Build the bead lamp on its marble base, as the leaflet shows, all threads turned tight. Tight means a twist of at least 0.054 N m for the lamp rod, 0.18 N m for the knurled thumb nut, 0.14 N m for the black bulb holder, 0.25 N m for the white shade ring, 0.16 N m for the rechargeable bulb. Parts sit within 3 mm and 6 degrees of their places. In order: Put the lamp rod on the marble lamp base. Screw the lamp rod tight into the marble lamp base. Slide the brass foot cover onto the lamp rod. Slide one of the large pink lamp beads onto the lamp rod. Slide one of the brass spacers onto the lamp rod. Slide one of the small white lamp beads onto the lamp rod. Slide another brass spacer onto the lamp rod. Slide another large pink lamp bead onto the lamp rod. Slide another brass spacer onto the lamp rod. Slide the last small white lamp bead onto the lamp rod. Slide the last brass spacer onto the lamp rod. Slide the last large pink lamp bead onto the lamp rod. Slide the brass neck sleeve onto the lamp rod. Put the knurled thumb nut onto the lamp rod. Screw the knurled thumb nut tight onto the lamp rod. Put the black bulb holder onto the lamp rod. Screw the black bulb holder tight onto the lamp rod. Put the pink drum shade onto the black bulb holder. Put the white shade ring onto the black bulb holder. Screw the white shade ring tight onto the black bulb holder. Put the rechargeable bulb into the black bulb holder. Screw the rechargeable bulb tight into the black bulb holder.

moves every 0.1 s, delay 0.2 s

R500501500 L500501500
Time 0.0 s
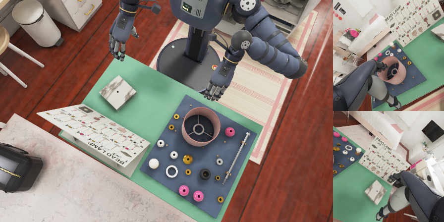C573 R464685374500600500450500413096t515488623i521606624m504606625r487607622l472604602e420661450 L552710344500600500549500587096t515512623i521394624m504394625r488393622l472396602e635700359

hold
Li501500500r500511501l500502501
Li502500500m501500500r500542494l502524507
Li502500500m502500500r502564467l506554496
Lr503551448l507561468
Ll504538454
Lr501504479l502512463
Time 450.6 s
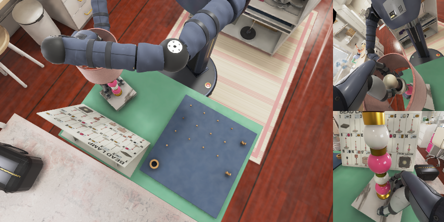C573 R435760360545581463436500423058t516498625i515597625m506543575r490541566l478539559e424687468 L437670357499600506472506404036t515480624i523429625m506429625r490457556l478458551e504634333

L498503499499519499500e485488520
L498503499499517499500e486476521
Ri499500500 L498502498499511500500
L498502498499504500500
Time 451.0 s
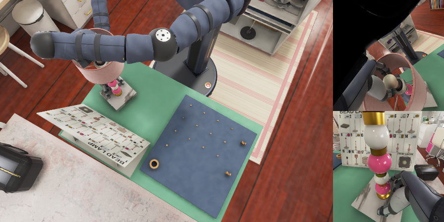C573 R435760360545581463436500423058t516498625i515597625m506543575r490541566l478539559e424687468 L438670357500600507446506416036t515480624i523429625m506429625r490457556l478458551e497632341

hold
hold
hold
L498502498499499500500t500490498i500505499m500505498
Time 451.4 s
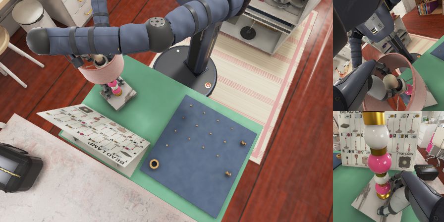C573 R435760360545581463436500423058t516498625i515597625m506543575r490541566l478539559e424687468 L438670357501600506438505422036t515480624i523429625m506429625r490457556l478458551e494628344

L498501498498499500500t499500500i500501500m500501500
L498501498497499500500t500502500i500498500m500499500
L498500499497495500500t500503500i499497500m500497500e506492497
L498500498498475500500t500503500i500496500m500496500
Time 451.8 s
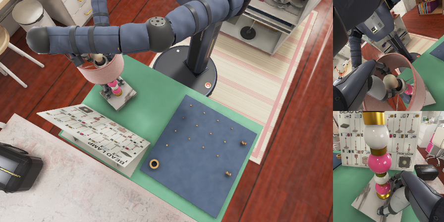C573 R435760360545581463436500423058t516498625i515597625m506543575r490541566l478539559e424687468 L437670357501600503439503421039t515482625i524428625m506428625r490457556l478458551e495628344

L499501498498454500500t500503500i500497500e537487465
Rt489506500 L500502497499444500500m500498500e549493458
L500501498500441500500t500501500m500498500r500502503l500502504
Ri498499500 L499501498501440501500t500499500i500499500r500501503l500501503
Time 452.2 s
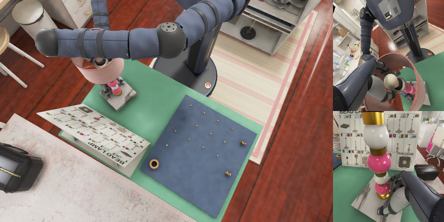C573 R435760360545581463436500423058t516498625i515597625m506543575r490541566l478539559e424687468 L437670357501600499480499402046t515485625i523424625m506424625r490457556l478458551e503624336

L498501499501441501500r500502507l501502506e551478478
L499502499501446501500r500500504
L499502499500450501500r500500504l500500503e532462501
Rt490506500 L498502499500454501500r500500502l500500502
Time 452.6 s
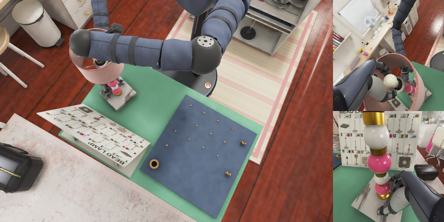C573 R435760360545581463436500423058t516498625i515597625m506543575r490541566l478539559e424687468 L437670357501600499561499421047t515485625i524423625m506422625r490459561l478461556e524620323

Rt490505500 L498501499501457501500r500500502e512449522
L498502500501460501500
L498502500500461500500r500501501l501500501
Rt489504499 L498503500500462500500r500501501e484442563
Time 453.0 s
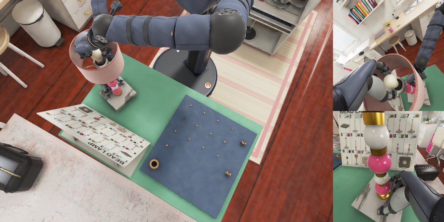C573 R435760360545581463436500423058t516498625i515597625m506543575r490541566l478539559e424687468 L437670357500600500597500475047t515484625i524423625m506422625r490459564l478461559e533602327

L498502498500463500500e482453564
L499502498500461500500r500500501e483471551
L499502498500456499500e482488533
Rt489503499 L498503498500452500500e480503515
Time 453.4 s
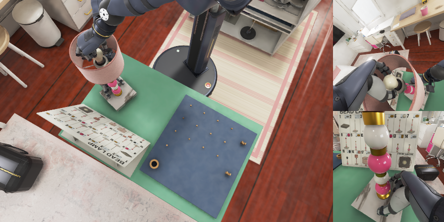C573 R435760360545581463436500423058t516498625i515597625m506543575r490541566l478539559e424687468 L437669357500600500596500530047t515484625i524423625m506422625r490460565l479461559e528580350

Ri499500501 L497503498500447500500e474516499
L497503499500443500500m501500500e468528490
L497503499500441500500e463538486
L498503500501441499500e460547485
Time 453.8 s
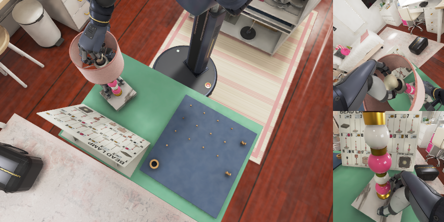C573 R435760360545581463436500423058t516498624i515597626m506543575r490541566l478539559e424687468 L437669357499600500551501586047t515484625i524423625m506422625r490460566l479461559e519580358

Ri499500499 L500503499502440499500e462544495
Rt489504500 L500504498501440499500
Ri499501498 L499504500501441499500e469541505
L499503500501444499500e474541501
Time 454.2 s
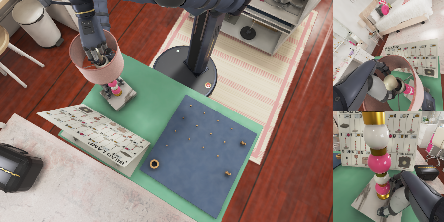C573 R435760360545581462436500423058t516497624i515597626m506543575r490541566l478539559e424688469 L437669356498600499457500590047t515484625i524423625m507422625r490460566l479461559e499600356

Rt489505500 L500504498502463499500
L500503498501485499500
Rt489505500
hold
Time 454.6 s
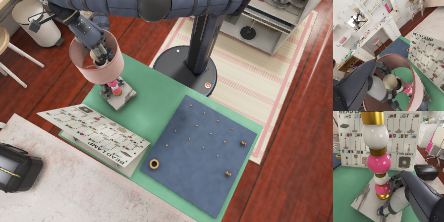C573 R435760360545581463436500423058t516497625i515597625m506543575r490541566l478539559e424687468 L437669357500600499416500555047t515484625i524423625m507422625r490460566l479461559e492611356

Ri499499501 L498503499
hold
Rt489503499 L499503499
hold
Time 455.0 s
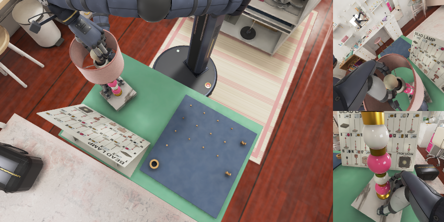C573 R435760360545581463436500423058t517498625i515597625m506543575r490541566l478539559e424687468 L437669357500600499416500554047t515484625i524423625m507422625r490460566l479461559e492611356

L499503498
Rt489503499
Rt489502499
hold
Lt500495500i500505500m500505500
L498502498501501500500
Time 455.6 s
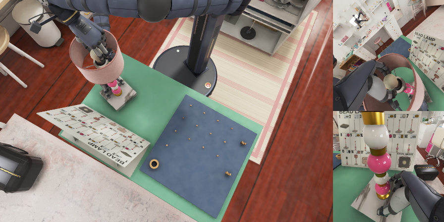C573 R435760360545581463436500423058t516497624i515597626m506543575r490541566l478539559e424688468 L437670357500600499416500555047t515484625i524423625m507422625r490460566l479461559e492611356

Lt500495500i500505500
L499503498500501500500i500501500m500501500
Lt501490498i500504499m499504499r500500498l500500499
L498502498500501500500t501482496i499508499m499508498r500500497l500500497
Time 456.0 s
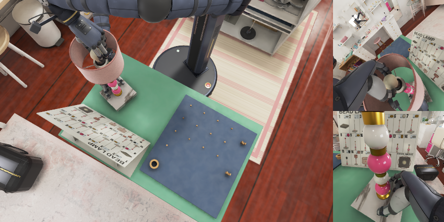C573 R435760360545581462436500423058t516497624i515597626m506543575r490541566l478539559e424688468 L437670357500600500417500555041t515482625i524426626m507426625r490460566l479461559e492611356

Rt489503500 L498502498500512500500t501479495i499510498m499509497l501500497
L499502498500534500500i499511498m500511497r500500497
L499502498500551500500t501480495i499511498r500500497l501499498e523478485
Rt489503499 L499502498500558500500l500500498
